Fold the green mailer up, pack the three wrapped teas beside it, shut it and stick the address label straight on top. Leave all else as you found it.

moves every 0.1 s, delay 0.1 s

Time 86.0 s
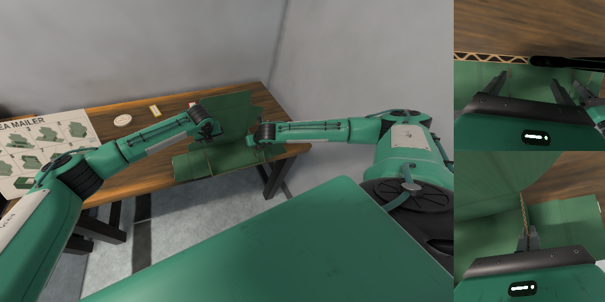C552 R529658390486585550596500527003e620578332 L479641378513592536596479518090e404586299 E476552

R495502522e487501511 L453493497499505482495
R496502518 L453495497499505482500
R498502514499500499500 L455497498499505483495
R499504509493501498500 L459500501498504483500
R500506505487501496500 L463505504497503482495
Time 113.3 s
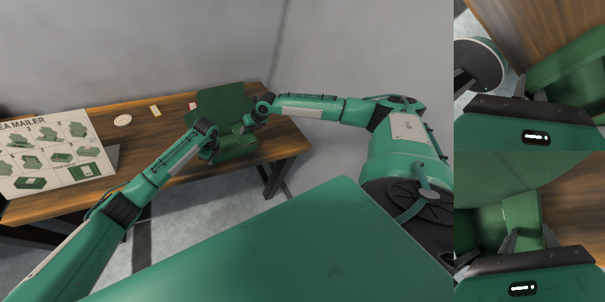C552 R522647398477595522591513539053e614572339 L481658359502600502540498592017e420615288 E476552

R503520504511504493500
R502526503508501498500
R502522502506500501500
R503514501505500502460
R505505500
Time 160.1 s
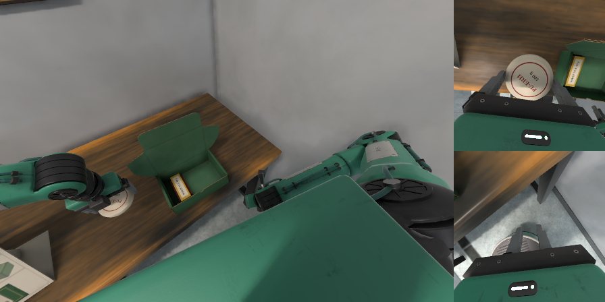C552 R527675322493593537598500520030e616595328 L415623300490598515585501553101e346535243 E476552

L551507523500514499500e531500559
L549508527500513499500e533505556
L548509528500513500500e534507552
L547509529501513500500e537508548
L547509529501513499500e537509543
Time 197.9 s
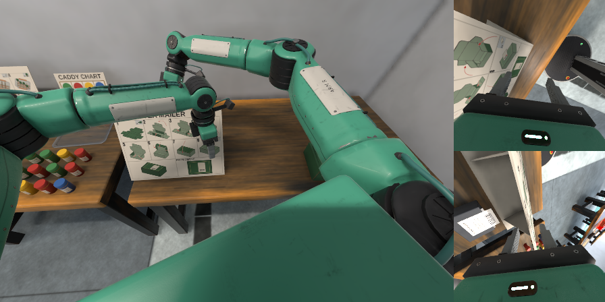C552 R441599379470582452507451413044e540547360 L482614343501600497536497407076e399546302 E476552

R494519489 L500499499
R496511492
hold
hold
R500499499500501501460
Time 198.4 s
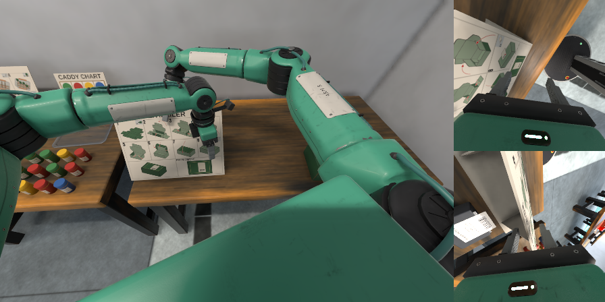C552 R438606374470582452507451413044e540551360 L482614343501600497536496407076e399546302 E476552

R500499499500501501460
R500499499500500500460
R500499498500500500479
R500500498501500500500
R500500499
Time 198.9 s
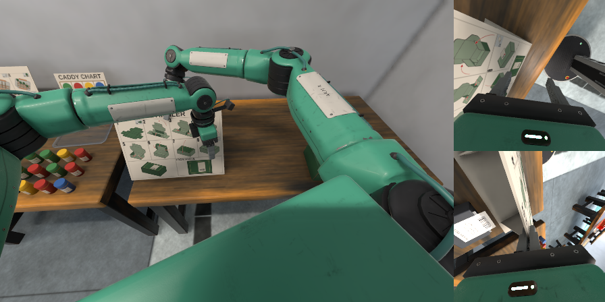C552 R438606375469582451507451413003e540551360 L482614343501600497536496407076e399546302 E476552

hold
hold
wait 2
R500495498
R502490499
R515487500e512491501
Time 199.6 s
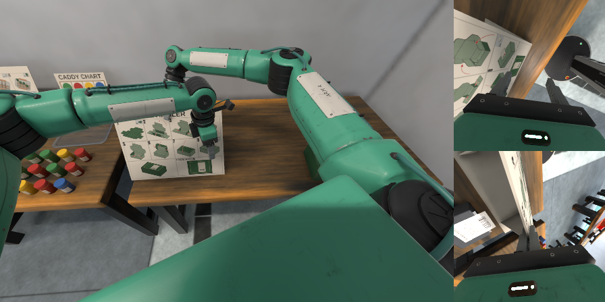C552 R438605374469582452507451413003e540551360 L482614343501600496536496407076e399546302 E476552

R530489500e526492502
R541493502499500500500e535496502
R545496503
R545498503
R544498502
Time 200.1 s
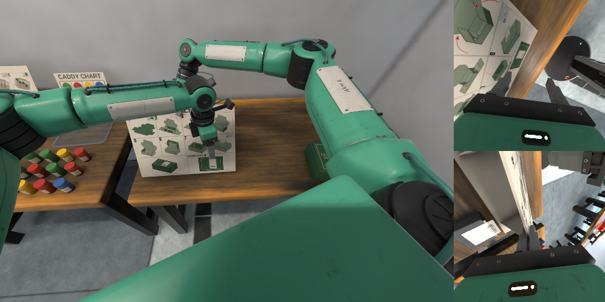C552 R453602376469582453507452412003e555547361 L482614343501600497536496407076e399546302 E476552

R544498502
R544498502e535500495
R545498502e535498493
R544497502
R544498504
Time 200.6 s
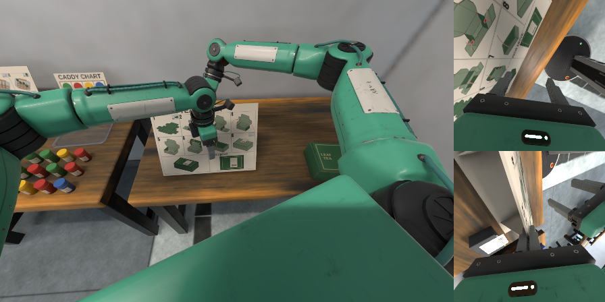C552 R477602378469582453507452412003e576547358 L482614343501600497536496407076e399546302 E476552

R543498506
R543499510
R541499514e521501492
R540498518e517501493
R537499519e513501494
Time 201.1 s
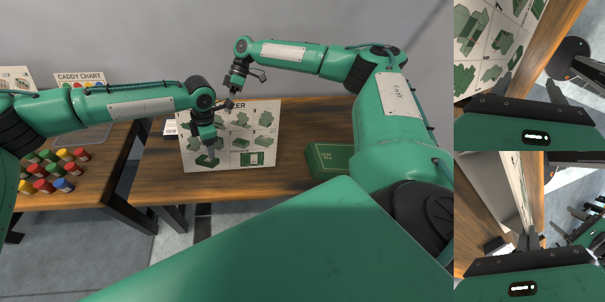C552 R499601383469582452507452413003e592548353 L481614343501600496536496407076e399546302 E476552

R531503517e507503497
R523506513
R512508506
R504508501500500500537
R499504498
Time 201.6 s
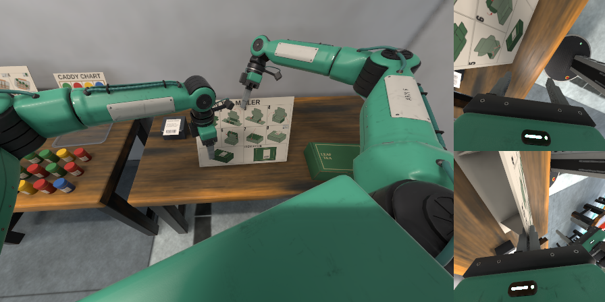C552 R514604391469582452506452413003e597549351 L481614343501600496536496407076e398546302 E476552

hold
hold
R500497500
R505485506
R509472513
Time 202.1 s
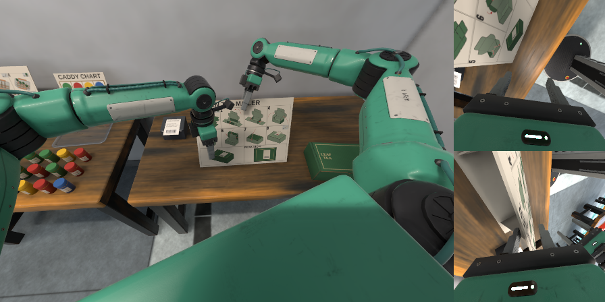C552 R514605391469582452507452413040e597549351 L481614343501600497536496407076e398546302 E476552

R512465514
R512466506
R510474487e511490494
R508483470e520491489
R507490466e521495488
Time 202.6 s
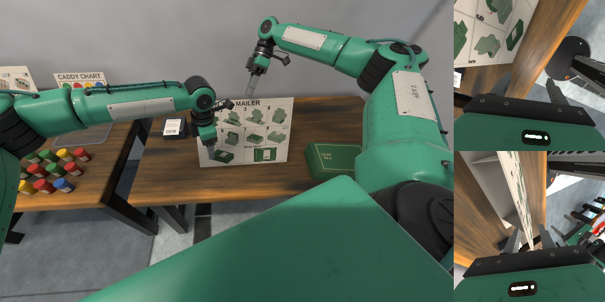C552 R519591394469582452507452413040e599545350 L481614343501600496536496407076e399546302 E476552

R505493472e515499491
R501495484e507501496
hold
R499499498
hold
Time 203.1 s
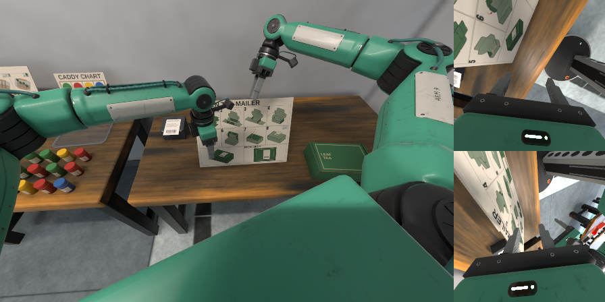C552 R521588384469582452506452413040e607543345 L481614343501600497536496407076e398546302 E476552

L499499499501500500460
L494501503505501501460
L487504508509502502460
L480507513514502503500e489493494
L476508516517503504500
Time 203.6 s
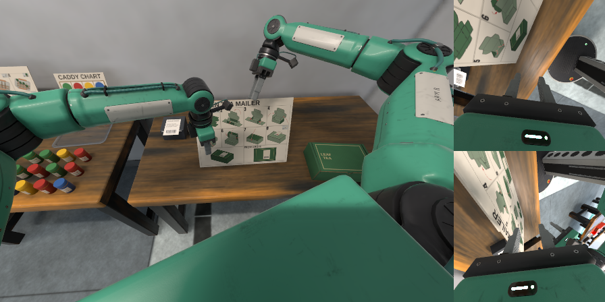C552 R521588384469582452507452413040e607543345 L479615345500600503535503406030e396545301 E476552

L474508517519503504500
L475508517519503504500
L474508518519503504500
L474509518519504504500
L474509518519504504500
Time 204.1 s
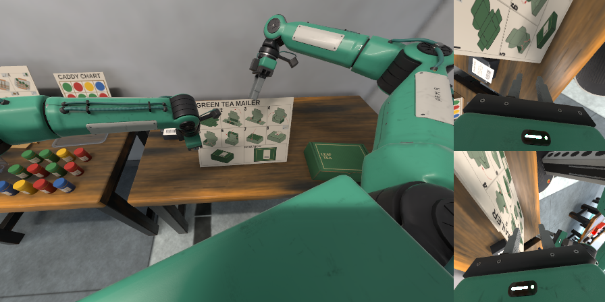C552 R521588384469582452507452413040e607543345 L466619355494594534528534410031e388543297 E476552

L474508518519503504500
L475508518519503504500
L475509518519503504500
L474509518519503504500e485515490
L473508518519503504500e486518491
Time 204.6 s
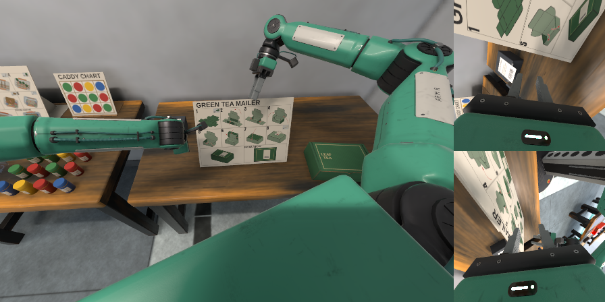C552 R521588384469582452507452413040e607543345 L453624365491577564519564426031e380548291 E476552

Re497496502 L473508518519503504500e486522490
L474508518519503504500e487524489
L474510517519503504500e489528489
L474508518520503504500
L474508518520503504500
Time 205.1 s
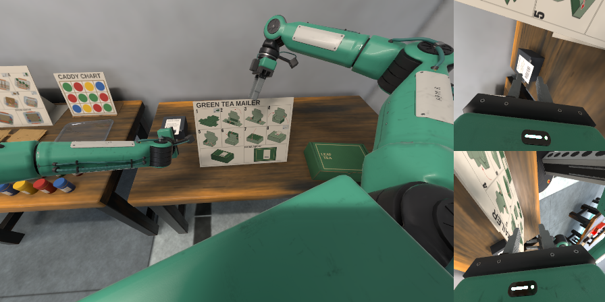C552 R522588384469582452507452413040e607543345 L440630375491551586510586450031e373559286 E476552

L474509517519503504500
L478507515516503504500
L482505511513502503500
L490501506508501502500
hold
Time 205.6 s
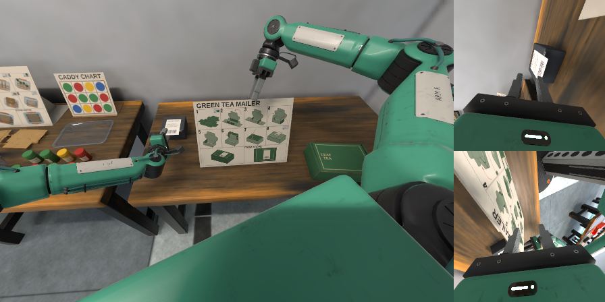C552 R522588384469582452507452413040e607543345 L429634383494523597502597477031e370573280 E476552

L500498499
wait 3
R499498499
hold
R499498499
R499499499
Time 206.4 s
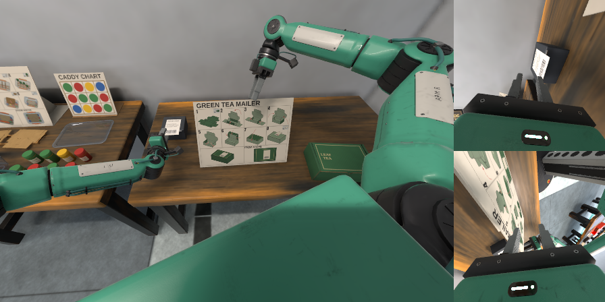C552 R521588384469582452507452413040e607543345 L428635384494520598501598480031e369575279 E476552

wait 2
L501515503504501500500e509515504
L503530508508501501500e518531507
L503531513508500501500e521532508
L501518517505500500500e518520508
L499507519e515510509
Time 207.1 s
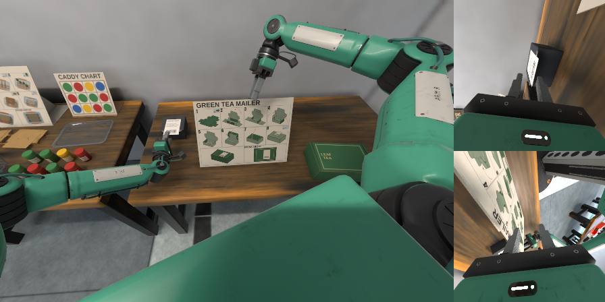C552 R521588384469582452507452413040e607543345 L429644387494513599501599487031e375583282 E476552

L499503517501500500500e513505508
L499500510
L499499503
hold
L499499499500500500469
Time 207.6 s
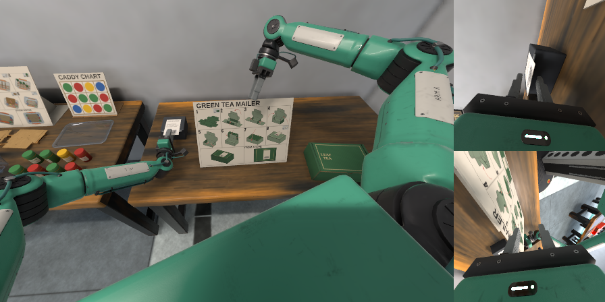C552 R521588384469582452507452413040e607543345 L429646394494510599501599490031e379586284 E476552

hold
hold
hold
hold
hold
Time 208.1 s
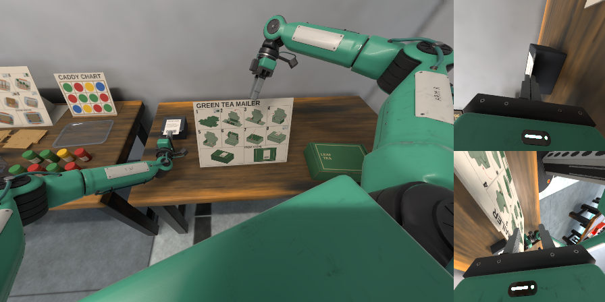C552 R521588384469582452507452413040e607543345 L429646395494510599500599490000e380586284 E476552

L500499498
L500494498
L500489497
L500484496
L500484495
